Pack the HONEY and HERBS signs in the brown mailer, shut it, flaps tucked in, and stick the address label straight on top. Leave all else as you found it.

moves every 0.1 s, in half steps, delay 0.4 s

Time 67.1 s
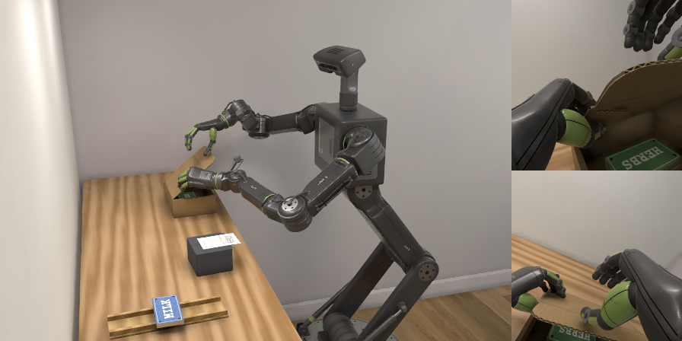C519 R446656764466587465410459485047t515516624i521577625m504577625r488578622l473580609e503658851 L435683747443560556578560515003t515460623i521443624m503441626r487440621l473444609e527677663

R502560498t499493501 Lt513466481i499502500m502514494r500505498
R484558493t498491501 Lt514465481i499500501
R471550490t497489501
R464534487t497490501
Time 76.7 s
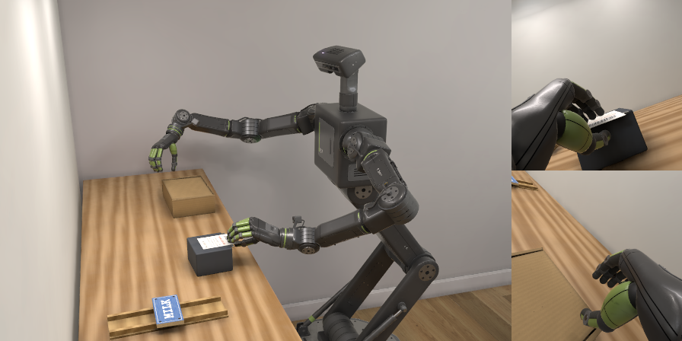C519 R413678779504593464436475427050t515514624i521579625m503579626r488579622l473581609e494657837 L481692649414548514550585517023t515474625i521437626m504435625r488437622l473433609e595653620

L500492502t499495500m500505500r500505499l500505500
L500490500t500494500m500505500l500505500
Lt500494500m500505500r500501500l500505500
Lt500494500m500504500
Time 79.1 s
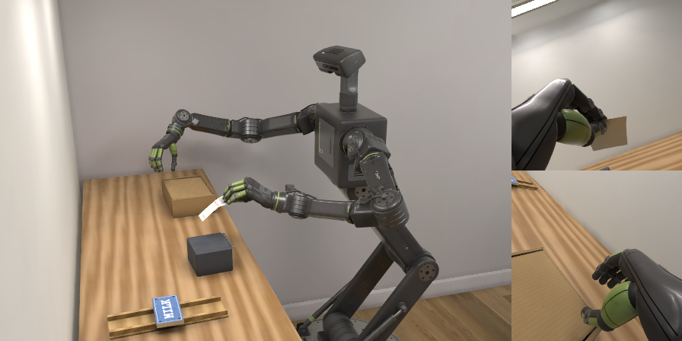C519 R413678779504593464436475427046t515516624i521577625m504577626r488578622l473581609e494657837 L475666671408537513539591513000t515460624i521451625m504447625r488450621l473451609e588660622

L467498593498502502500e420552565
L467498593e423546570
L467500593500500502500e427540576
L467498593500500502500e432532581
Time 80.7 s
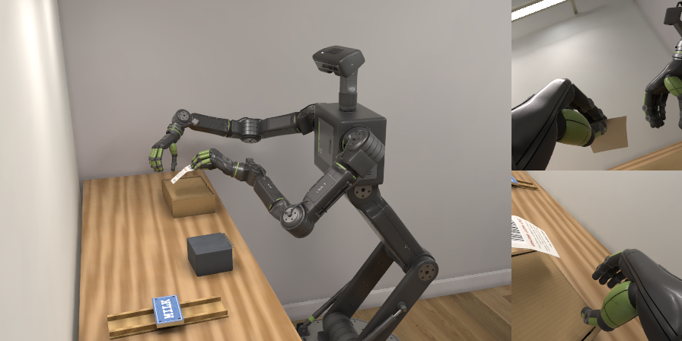C519 R413678779504593464436475427046t515516624i521577625m504577626r488578622l473581609e494658837 L442667755406532513534594510000t515460624i521451625m504448625r488450621l473451609e530691685

L502498500
hold
hold
hold
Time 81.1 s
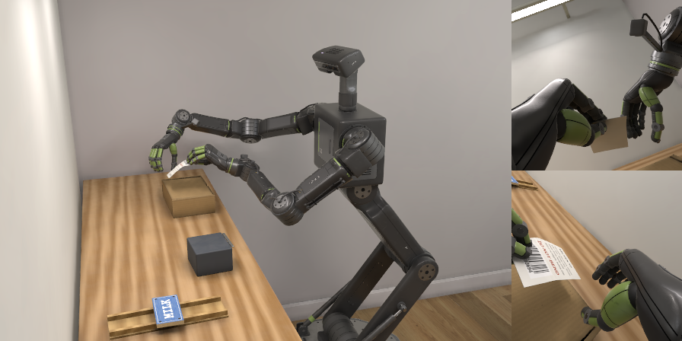C519 R413678779504593464436475427046t515516624i521577625m504577626r488578622l473581609e494657837 L437667767406531513533594510000t515460624i521451625m504448625r488450621l473451609e524685694

hold
R503496497 L503498495
hold
hold
R503498497
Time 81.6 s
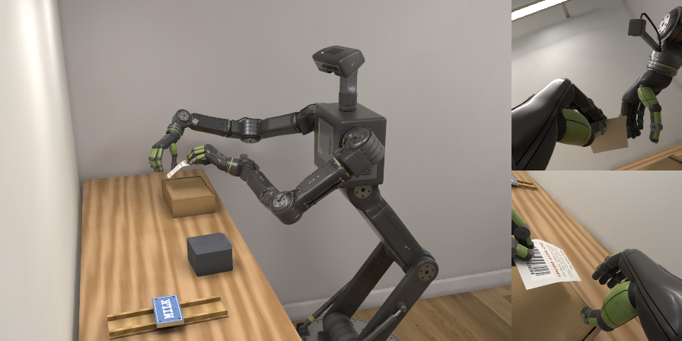C519 R413678779504593464436475427046t515516624i521577625m504577626r488578622l473581609e494658837 L437667768406532514533594510000t515460624i521451625m504448625r488450621l473451609e524685694

hold
L503498497502500500500
R503496495 L506504499509496496500e497496507
R503496493500500502500 L508512498519494492500e494492511
L508516500524494489500e493492514
R505498495 L506518499524494489500e493492514
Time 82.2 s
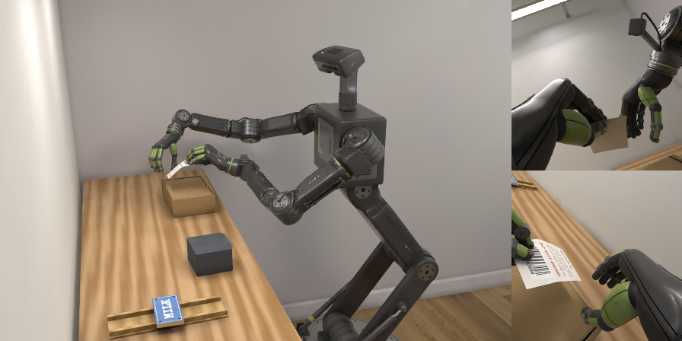C519 R413678779504593464436475427046t515516624i521577625m504577626r488578622l473581609e494658837 L437667767406532514533594510000t515460624i521451625m504448625r488450621l473451609e524685694

R508500488 L504528499514496489500e492490508
R508504482 L504536499506498489500e492488500
R512506471 L515540501505498485500e494492499
R514506462 L526540505506500482500e496494499
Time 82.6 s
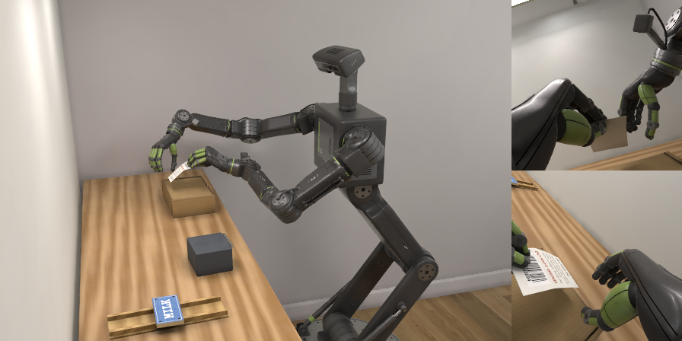C519 R413678778504593464436475427046t515516624i521577625m504577626r488578622l473581609e494658837 L438670767407535514537590522000t515460624i521451625m504448625r488450621l473451609e523684696

R518510453 L526538505506500480500e496492499
R521514448 L515532501504500483500e494488499
R522520450 L508518500504500489500e494492501
R517522457 L504504499
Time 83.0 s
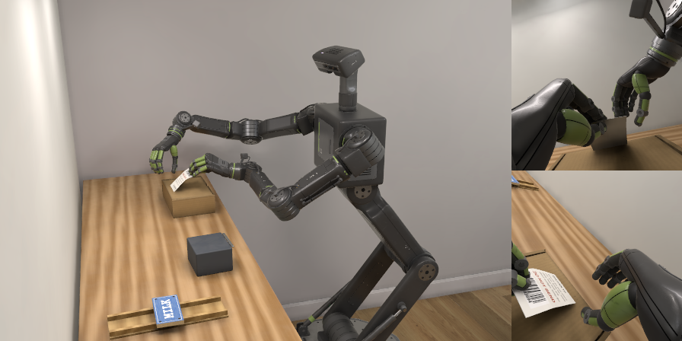C519 R414679774504593464436475427046t515516624i521577625m504577626r488578622l473581609e494659837 L439678768411542515545584531000t515460624i521451625m504448625r488450621l473451609e521682696

R514524472
R509522486 Lt502490497m501504498
R507522494
R505516497
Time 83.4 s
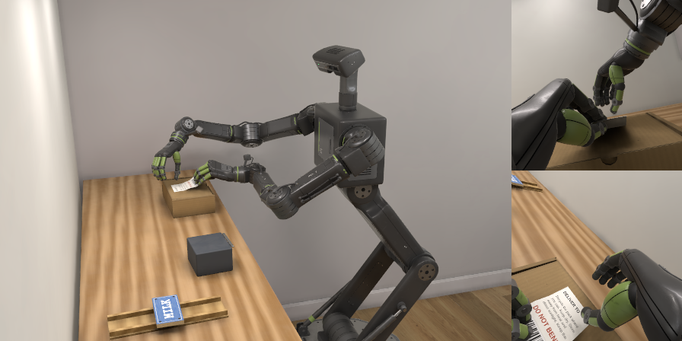C519 R418682764504593464436475427046t515516624i521577625m504577626r488578622l473581609e495662835 L443686768416552517554577534000t515460624i521451625m504448625r488450621l473451609e520681695

Rt500500501
R503514497t500499501
hold
Rt500498501
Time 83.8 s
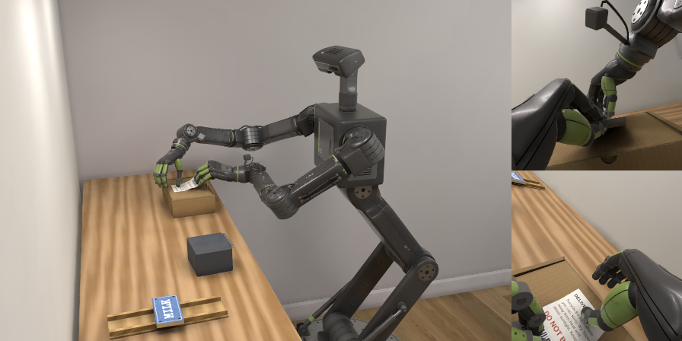C519 R420687760504593464436474427046t515517624i521577625m504577626r488578622l473580609e495665834 L443686769416552517555576534000t515461624i521451625m504448625r488450621l473451609e520681696

Rt500497501 Lt501492497i499505498m500503498
L500496498t500497499i500502499m500501499
L497496497t500501500i500499500m500499500r500499500l500499500
Rt499496501 L497494495t500503500i500497500m500497500r500496500l500496500
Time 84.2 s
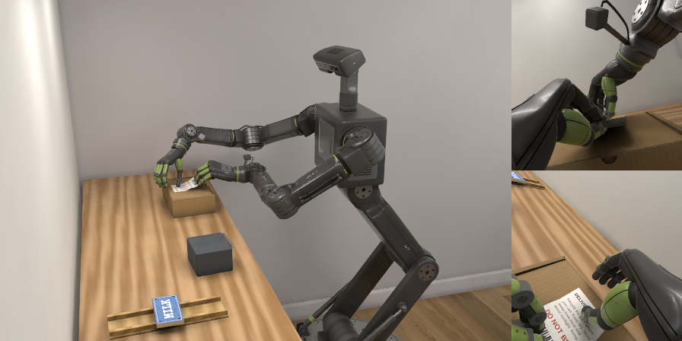C519 R420687760504593464436475427045t515518624i521577625m504577626r488578622l473580609e495665834 L443686769416552517555577534000t515461624i521451625m504448625r488450621l473451609e520681696

L497494495t500506500i500494501m500495500r500494500l499495500
L497494495t500518500i500481500m500488500r500485501l499479501
L497496495t500519499m500487500r500488500l500481500
Rt500495500 L497496495t501517499m500490500r500491500
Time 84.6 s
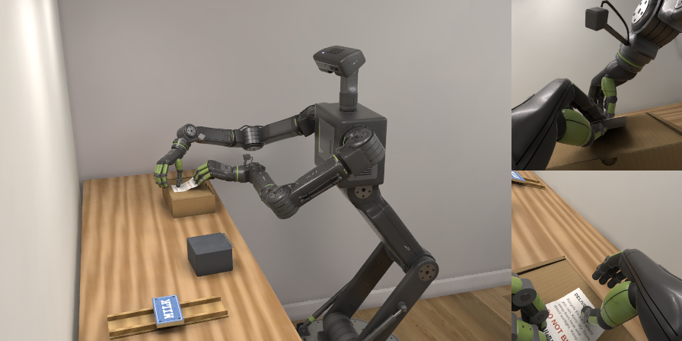C519 R420687760504593465436475427045t515518624i521577625m504577626r488578622l473580609e495665833 L443685768416552517555577534000t515461624i521449626m504447625r488449621l473451609e520681695

L497494497t501510499i500496500r500493500l501495499
Ll500498500
L502496498t501502500
Lt501500501
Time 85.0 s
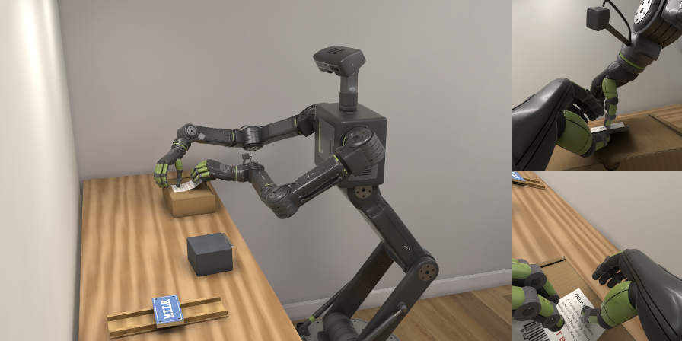C519 R420687760504593464436475427045t515517625i521577625m504577626r488578622l473580609e495665833 L442685768416552517555577534030t514478624i521432626m504434625r488436621l472431610e520680695

Lt501498501
Rt499495501 Lt502496501
Lt502496500
Lt501496500
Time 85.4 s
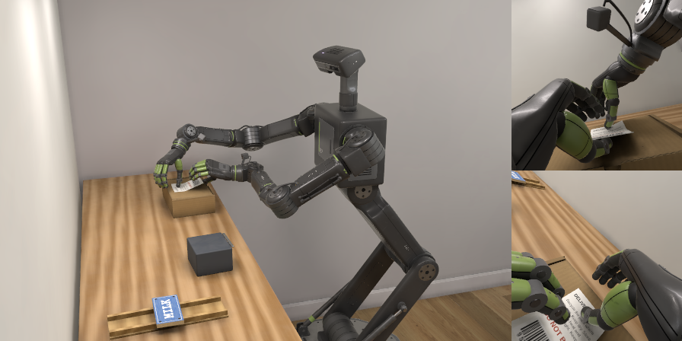C519 R420687760504593464436475427046t515517624i521577625m504577626r488578622l473580609e495665833 L441684767416552517555577534039t514485623i521430626m504431625r488430621l473428609e520680695

Lt501496500
L502500500m500499500
L504500499
Rt499494500 L506498501t500499501
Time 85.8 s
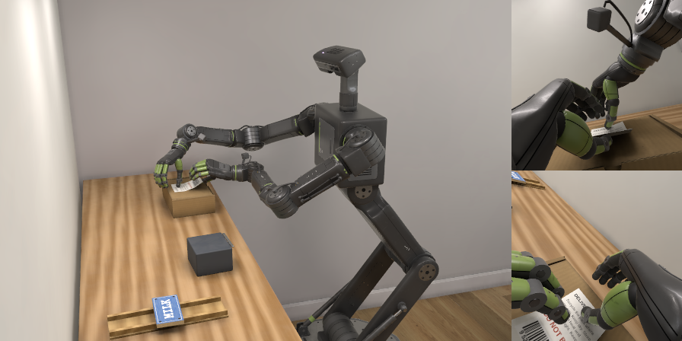C519 R420687760504593464436475427045t515517625i521577625m504577626r488578622l473580609e495665833 L441684767416552517555577534035t515481624i521430626m504431625r488430621l473428609e520680695

L508498500
L513498501t500499500
L517498502
L523494503
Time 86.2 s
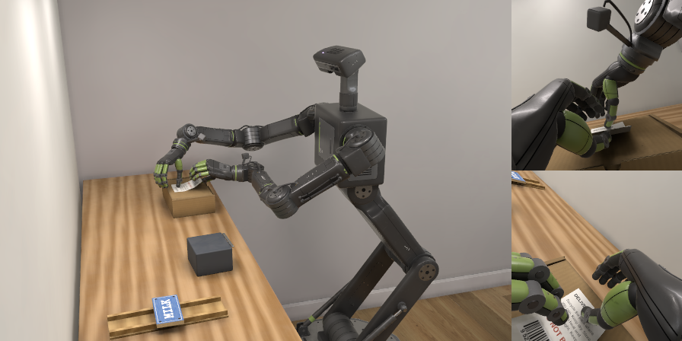C519 R420687760504593464436475427045t515517625i521577625m504577626r488578622l473580609e495665833 L442684767416552517555577534032t516477624i521430626m504430625r488430621l473428609e520680695

L530492506t500501500
L535490509
Rt493500500 L539488512e500500502
Rt491503500 L544482513t503501499
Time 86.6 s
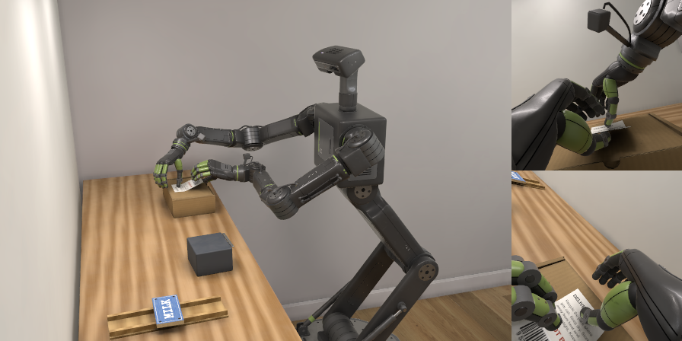C519 R420687760504593464436475427048t517515624i521577625m504577626r488578622l473580609e495665833 L443685768416552517555577534031t515476625i521430626m504430625r488430621l473428609e520681695

R500512500t489505500 L543474507500502498500t504502499
R500496500t488507500 L534468478500500490500
R507480503t489506500 L519466438500498480500e497488449
R531476510e514494538 L509464412498496474500t501501500e496480433
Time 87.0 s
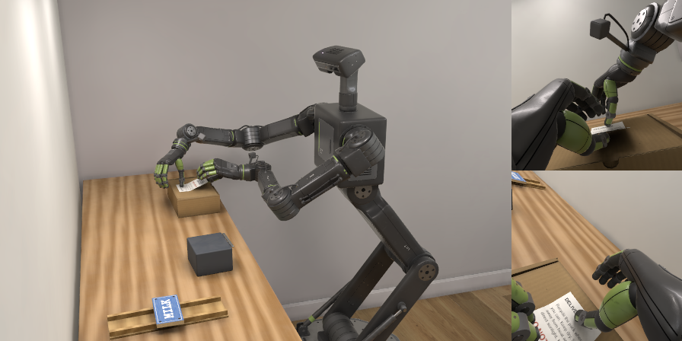C519 R420687760505593464436476427054t522509625i521577625m504577626r488578622l473580609e495665834 L449684769416552516554577534031t513476625i521430626m504430625r488430621l473428609e521682695

R559486516t502501500 L509460402498496472500e499476431
R550510514500500502500t505500500 L512458405498496472500t500500501e500476434
R524526507t505499500 L512460413498496474500e502474442
R508526500 L509472430497496478500t499500500e503478456
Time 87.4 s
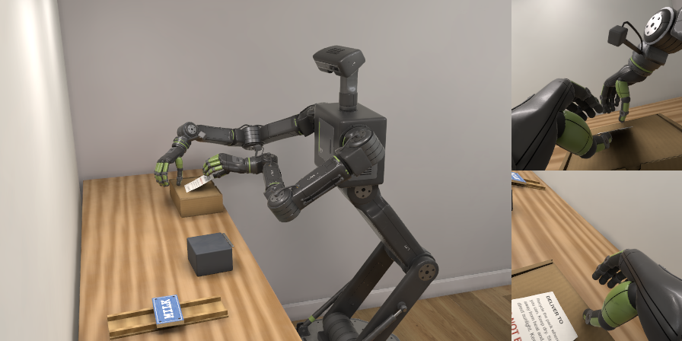C519 R421685761504593464436475427046t510516625i521577625m504577626r488578622l473580609e495664834 L455678761422561516562571534033t516478624i521431626m504430625r488430621l473428609e521681689

R502510498 L503480450499496484500t498499500e501484475
R501494496t501499500 L501492475e499492488
R508478498 Le499496496
R534474507t501499500
